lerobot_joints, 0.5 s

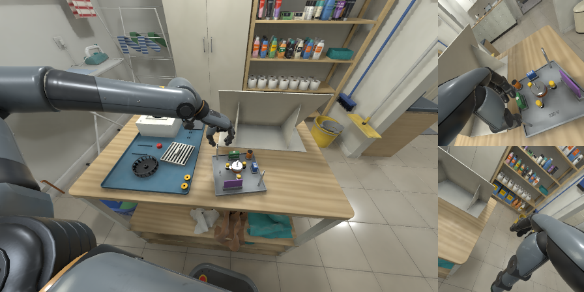R joints 7 81 52 103 -94 111 -172, 380 -419 372, 1 0 -100, 100 1 1, 96, tips 17 -13 122, 29 106 123, 6 107 125, -18 107 121. L joints 101 85 -98 128 105 -36 -4, 510 114 136, 1 -1 -100, -47 88 -2, 33, tips 17 -22 123, 26 -71 125, 6 -71 124, -13 -40 67. Torso joints 594. Base. Head 15 45. Camera 128 20 511, 68 18 -71, 25 -97 0
{"right_j1.pos": 6.5, "right_j2.pos": 81.2, "right_j3.pos": 51.8, "right_j4.pos": 103.3, "right_j5.pos": -93.9, "right_j6.pos": 111.5, "right_j7.pos": -172.2, "right_grip.pos": 100, "right_thumb_x.pos": 16.9, "right_thumb_y.pos": -12.7, "right_thumb_z.pos": 121.9, "right_index_x.pos": 29.1, "right_index_y.pos": 106.0, "right_index_z.pos": 123.5, "right_middle_x.pos": 5.6, "right_middle_y.pos": 107.0, "right_middle_z.pos": 124.6, "right_ring_x.pos": -18.0, "right_ring_y.pos": 106.8, "right_ring_z.pos": 121.1, "left_j1.pos": 100.7, "left_j2.pos": 84.5, "left_j3.pos": -97.8, "left_j4.pos": 128.3, "left_j5.pos": 105.3, "left_j6.pos": -36.3, "left_j7.pos": -3.9, "left_grip.pos": 34, "left_thumb_x.pos": 16.9, "left_thumb_y.pos": -21.9, "left_thumb_z.pos": 123.4, "left_index_x.pos": 25.7, "left_index_y.pos": -70.9, "left_index_z.pos": 124.7, "left_middle_x.pos": 5.6, "left_middle_y.pos": -71.3, "left_middle_z.pos": 124.5, "left_ring_x.pos": -13.1, "left_ring_y.pos": -39.7, "left_ring_z.pos": 66.6, "t1.pos": 593.9, "forward.pos": 0.0, "left.pos": 0.0, "turn_left.pos": 0.0, "pan.pos": 14.6, "tilt.pos": 45.2}

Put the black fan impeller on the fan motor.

{"right_j1.pos": 6.5, "right_j2.pos": 81.2, "right_j3.pos": 51.8, "right_j4.pos": 103.3, "right_j5.pos": -94.0, "right_j6.pos": 111.4, "right_j7.pos": -172.2, "right_grip.pos": 100, "right_thumb_x.pos": 16.8, "right_thumb_y.pos": -12.7, "right_thumb_z.pos": 121.9, "right_index_x.pos": 29.1, "right_index_y.pos": 105.9, "right_index_z.pos": 123.5, "right_middle_x.pos": 5.6, "right_middle_y.pos": 107.0, "right_middle_z.pos": 124.6, "right_ring_x.pos": -18.0, "right_ring_y.pos": 106.8, "right_ring_z.pos": 121.1, "left_j1.pos": 97.1, "left_j2.pos": 108.5, "left_j3.pos": -98.3, "left_j4.pos": 139.4, "left_j5.pos": 107.9, "left_j6.pos": -39.6, "left_j7.pos": -12.3, "left_grip.pos": 24, "left_thumb_x.pos": 16.4, "left_thumb_y.pos": -24.6, "left_thumb_z.pos": 124.0, "left_index_x.pos": 25.4, "left_index_y.pos": -69.4, "left_index_z.pos": 124.4, "left_middle_x.pos": 5.6, "left_middle_y.pos": -68.7, "left_middle_z.pos": 124.6, "left_ring_x.pos": -13.2, "left_ring_y.pos": -40.7, "left_ring_z.pos": 66.7, "t1.pos": 593.9, "forward.pos": 0.0, "left.pos": 0.0, "turn_left.pos": 0.0, "pan.pos": 14.6, "tilt.pos": 45.2}
